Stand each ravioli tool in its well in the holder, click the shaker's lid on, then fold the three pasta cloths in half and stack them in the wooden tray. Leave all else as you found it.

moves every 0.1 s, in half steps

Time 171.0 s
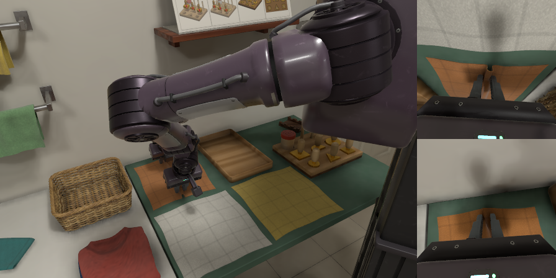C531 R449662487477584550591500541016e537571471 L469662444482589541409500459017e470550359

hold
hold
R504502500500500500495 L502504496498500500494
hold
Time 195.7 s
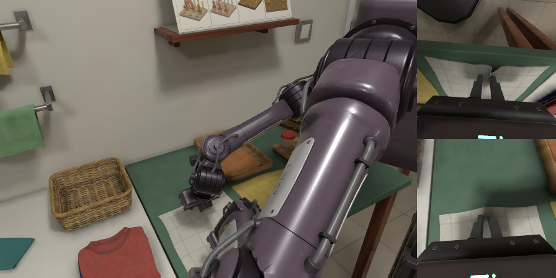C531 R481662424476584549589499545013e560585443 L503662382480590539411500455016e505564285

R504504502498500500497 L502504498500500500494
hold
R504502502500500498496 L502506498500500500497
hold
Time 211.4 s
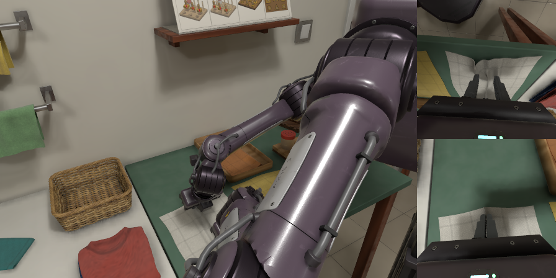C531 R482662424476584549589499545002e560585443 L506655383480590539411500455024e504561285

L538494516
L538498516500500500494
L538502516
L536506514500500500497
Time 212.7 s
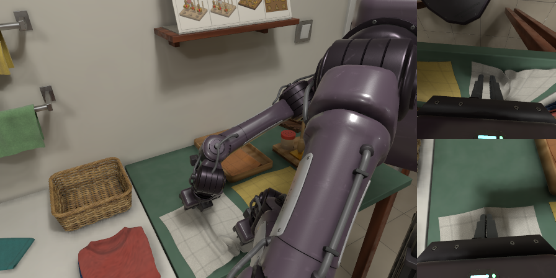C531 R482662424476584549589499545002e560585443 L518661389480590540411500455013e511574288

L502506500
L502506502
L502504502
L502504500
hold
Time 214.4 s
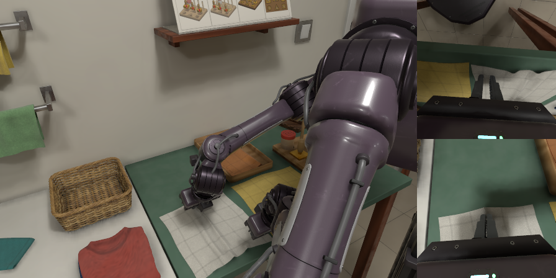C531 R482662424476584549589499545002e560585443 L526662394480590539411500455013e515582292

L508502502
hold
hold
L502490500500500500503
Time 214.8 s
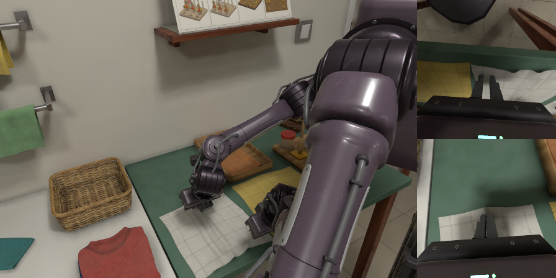C531 R482662424476584549589499545002e560585443 L527662394480590539411500455013e515582292

L498480498500500498515
L482478490498498498500
L464482482498496500525
L454488480500494500500
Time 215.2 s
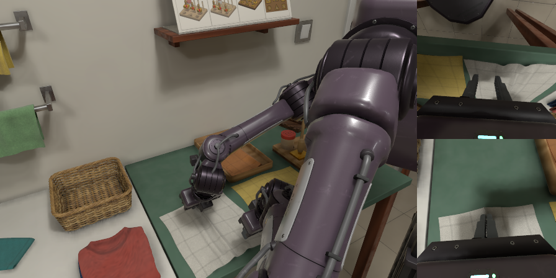C531 R482662424476584549589499545002e560585443 L522658392480590538411500454035e513577289

L452494480500494500508
L452502478500494500500
L454508478500494500500
L464510484500494500500
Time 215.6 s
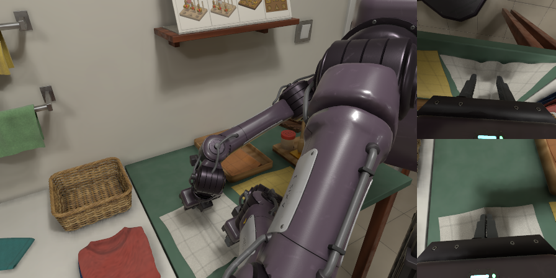C531 R482662424476584549589499545002e560585443 L510659387478590537414500449043e510571286

L476508488
L488504494
L498500498500500500503
hold
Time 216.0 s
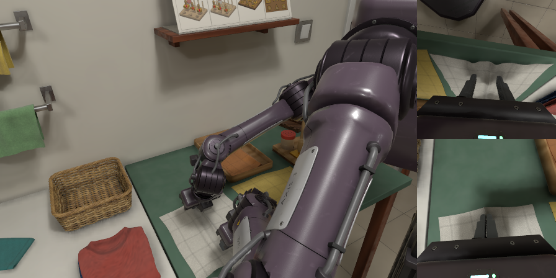C531 R482662424476584549589499545002e560585443 L508660385478590537415501448043e509569285

hold
hold
hold
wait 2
L498502500
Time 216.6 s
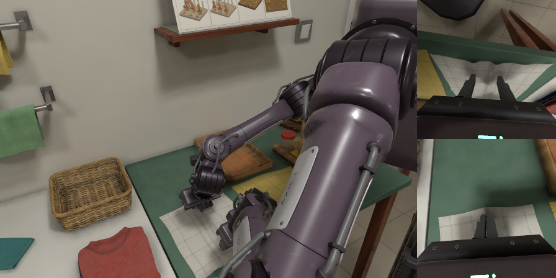C531 R482662424476584549589499545002e560585443 L508660385478590537415500448046e509569285

L494508498
L494514496
L498518498
L500518500
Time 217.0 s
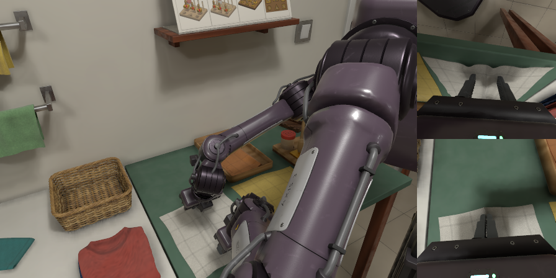C531 R482662424476584549589499545002e560585443 L506662385478590537415500448046e509570286

L502512500500500500497
L502512500500500500496
L502508500500500500509
hold
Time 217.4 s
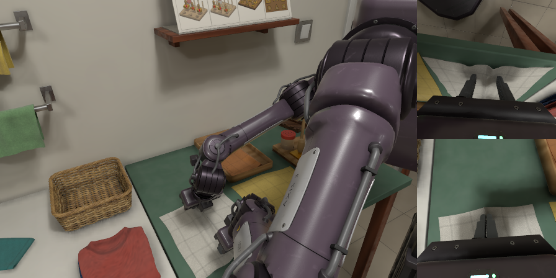C531 R482662424476584549589499545002e560585443 L506662385477590538415500448045e509570286

L502506500
hold
hold
L502506500500500498496
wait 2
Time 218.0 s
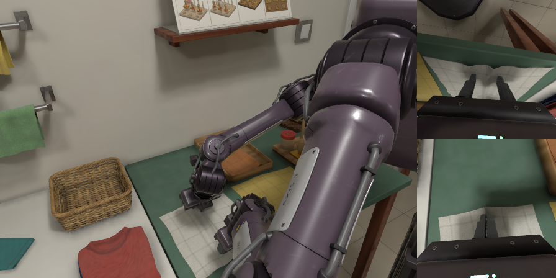C531 R482662424476584549589499545002e560585443 L506662385477590538415501448045e509570286

hold
L502504500
hold
L504506502500500500494
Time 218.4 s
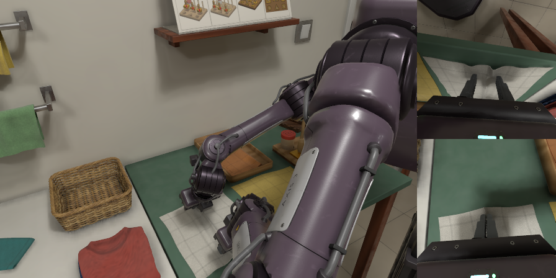C531 R482662424476584549589499545002e560585443 L506662385477590538415500448036e509569286

hold
hold
hold
L504504500500500498494
hold
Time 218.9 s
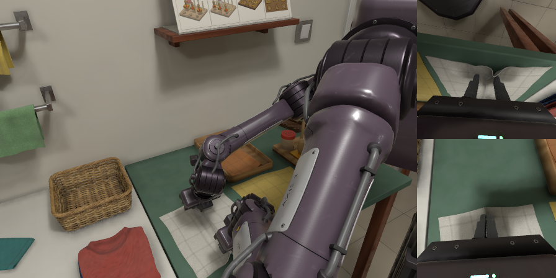C531 R482662424476584549589499545002e560585443 L506662385477590538415500448031e509570286

L504506500
hold
L504506500498500500495
hold
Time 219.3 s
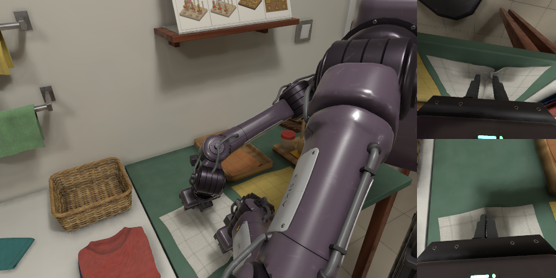C531 R482662424476584549589499545002e560585443 L506662385477590537415500447026e509570286

hold
L504504500500502498497
hold
L502506500500500500500
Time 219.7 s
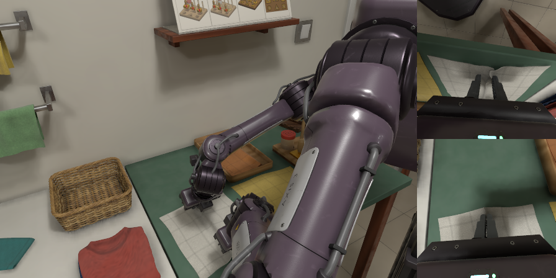C531 R482662424476584549589499545002e560585443 L506662385477590537415500448024e509570286

L502506500500500500496
hold
hold
hold
L504504500500500500494
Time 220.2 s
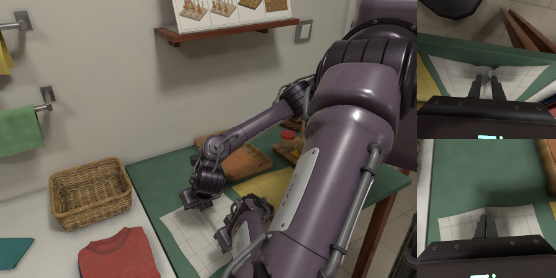C531 R482662424476584549589499545002e560585443 L506662385477590538415500448016e509570286

hold
L504506500
hold
L504506500498500498495
hold
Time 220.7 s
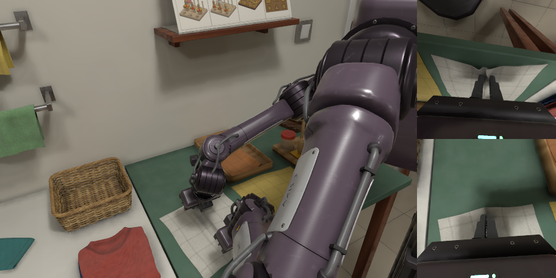C531 R482662424476584549589499545002e560585443 L506662385477590537415500448012e509570286

hold
hold
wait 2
L504506500500500500495
hold
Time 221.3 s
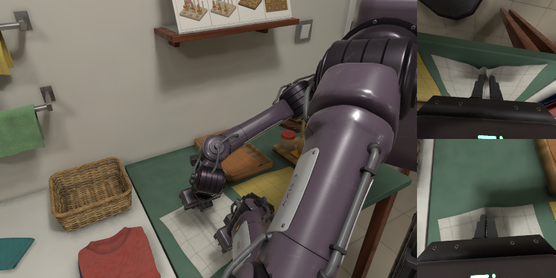C531 R482662424476584549589499545002e560585443 L506662385477590537415500447012e509570286

hold
hold
hold
hold
L504504500
hold
L504506500
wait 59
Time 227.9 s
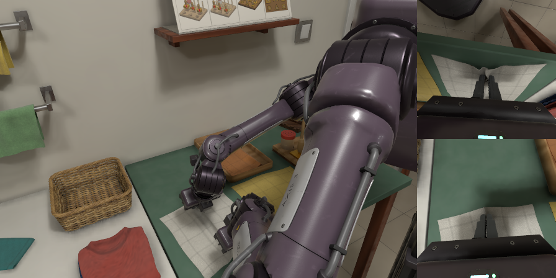C531 R482662424476584549589499545002e560585443 L506662385477590537415500447009e509570286

R502498500 L504500500
R502486500e498480498 L504488500e500484502
R502470500e498464496 L504472500500500500495e500468502
R502462500e496458496 L504462500e502462500
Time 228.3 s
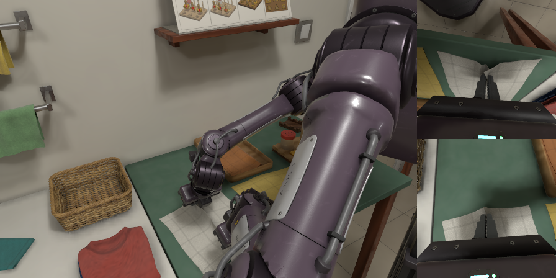C531 R481658424476584549589499545002e560581443 L506658385477590537415500447004e509566286

R504470500e498468498 L504470500e500472500
R504484500e498484498 L504486500e500486500
L502498500
R502500502
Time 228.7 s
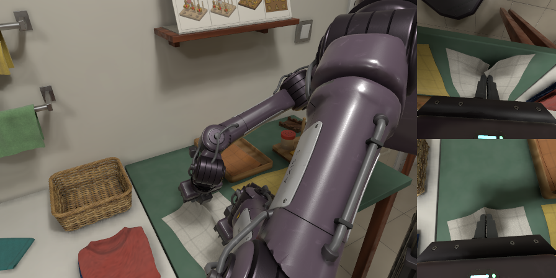C531 R482655424476584549589500545002e560578443 L506656385477590537415500447002e510563286

hold
hold
hold
hold
R502492500 L502492500500502500500
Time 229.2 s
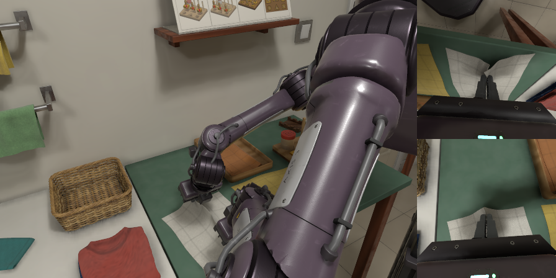C531 R482655424476584549589499545002e560578443 L506655385477590537415500448002e510563286

R502484502 L502484500
R504474504500498500500 L502476502
R506468504 L502470502
R504468504500498500500 L502468502500502500500
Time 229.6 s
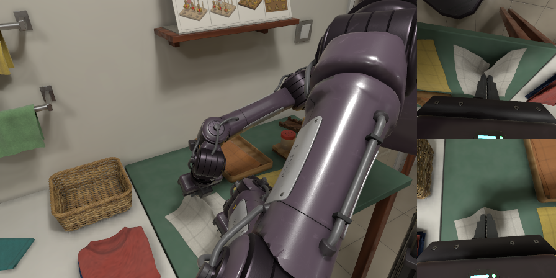C531 R482650424475584548589500546002e561578445 L506651385478590538414500448002e508560285

R504468504 L502468502
R504466502500498500500 L502466500
R504466502 L502466500500502500500
R504466504502498502500 L502468500
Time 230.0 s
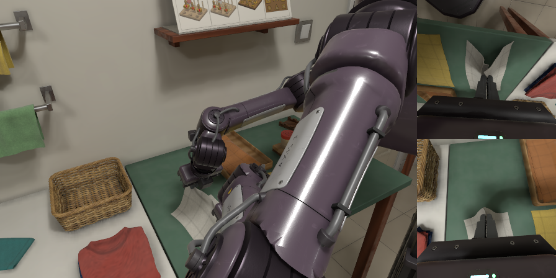C531 R482642425474584548588500547002e563580446 L506642385479590538414501450002e506555284

R504468504 L502468502
R504468504500498500500 L502468502498502502500
R504468504 L502468502
R504474504500498500500 L502474502
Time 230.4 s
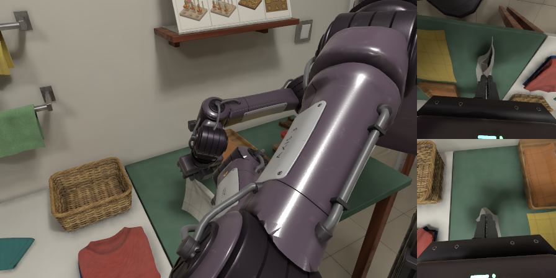C531 R482635426474584547587500549002e565582445 L505636385478590538413500450002e504552284

R504482502 L502482500
R504488502
hold
hold
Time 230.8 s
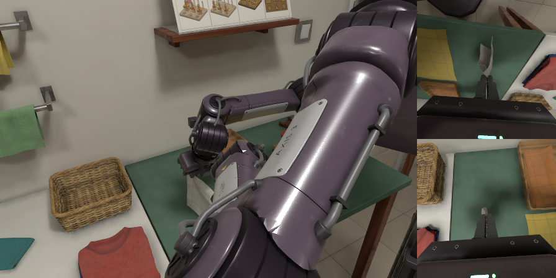C531 R482634426473584547587500549002e566583444 L506634385478590538413500450002e504551284

L502498500
hold
hold
hold
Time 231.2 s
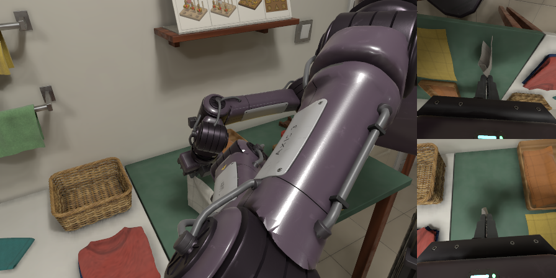C531 R482634426473584547587500549002e566582444 L505634385478590538413500450002e504551284

hold
hold
hold
hold
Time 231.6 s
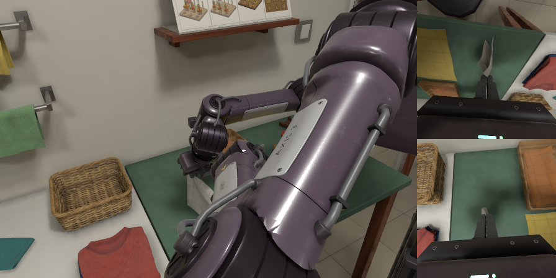C531 R482634426473584547587500549002e566582444 L505634385478590538413500450002e504551284

hold
hold
hold
hold
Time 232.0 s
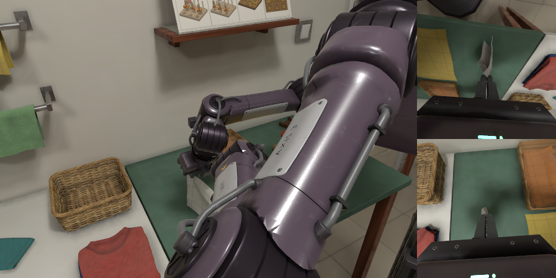C531 R482634426473584547587500549002e566582445 L505634385478590538413500450002e504551284

hold
hold
hold
hold
hold
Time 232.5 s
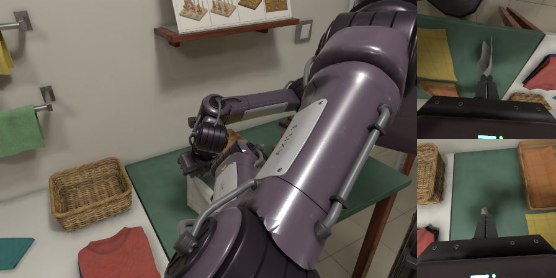C531 R482634426473584547587500549002e566582445 L505634385478590538413500450002e504551284

R500498516 L500498516500502500500
R496498534 L496498534
R490498554 L490498554
R488496568 L486498568
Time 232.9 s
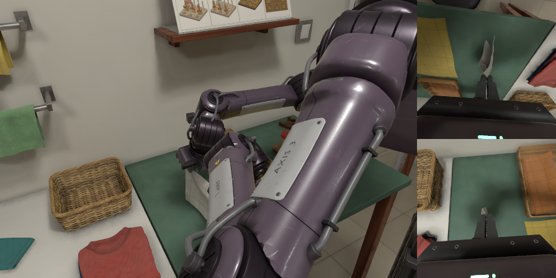C531 R480634435473584547587500549002e565581449 L503634394479590538413500451002e504561289

R487498574 L484498572500502500500
R487498574 L486498572
R488496572500502500500 L486496572
R488494570 L486496570
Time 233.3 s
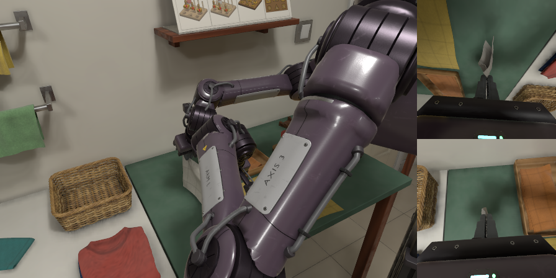C531 R477634451474584547588500548002e565577458 L499634410479590538412500452002e504577305

R486496572 L486496572500502502500
R487498574 L486498572
R488496572 L486498572
R488496572500502502500 L486496572
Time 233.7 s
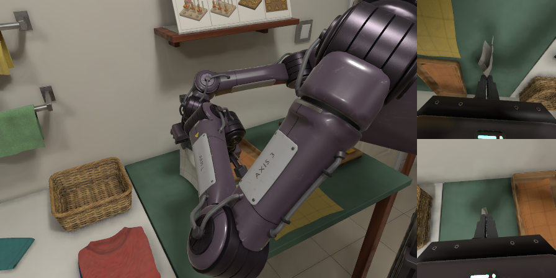C531 R473633467474584548588500548002e565571466 L495634426479590538412500453002e503585322

R488496572 L486496570502502500500
R488496572 L486496570
R492496570 L490496570
R496496566500500500500 L494496566e490496568
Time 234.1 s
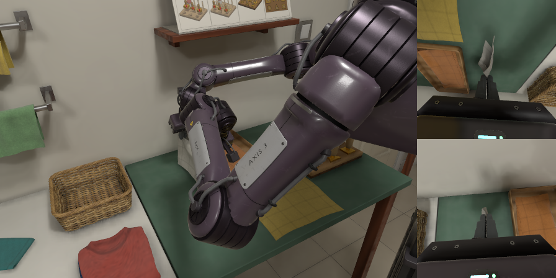C531 R470633483474584548588500547002e564566472 L492633442480590539412500453002e502587337

R508498562 L506498560
R518500554 L516500556
R524500552 L524500552
R528500550 L528500548500502500500
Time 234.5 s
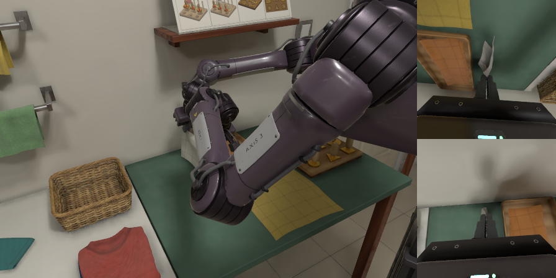C531 R473633496474584548588500547002e568564477 L495634455480590539411500454002e503587350

R530500544 L528500546
R532502540 L530500542
R534504532 L534502532500500502500
R536502526500500502500 L536502524
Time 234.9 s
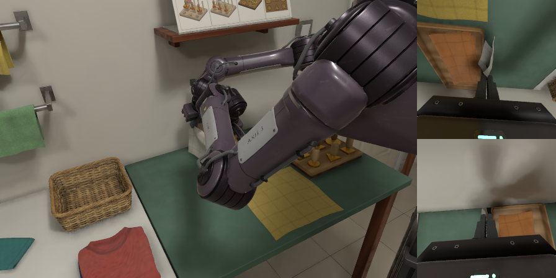C531 R480634505474584548588501547002e575563483 L502635464479590538411499454002e505586358

R538502520 L538504520500500502500
R540504518498502502500 L540502518500500502500
R540504516498502504500 L540504516500500502500
R538504516498500504500 L538504516500500502500
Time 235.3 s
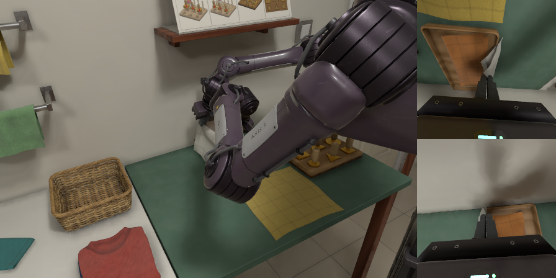C531 R488635509472584547588504547002e584564489 L510636468478590538411498454002e508587363

R536508516 L536506516
R534508514498500504500 L532508514500500502500
R530510512498500506500 L528510512498500504500
R528512512498500504500 L528512510
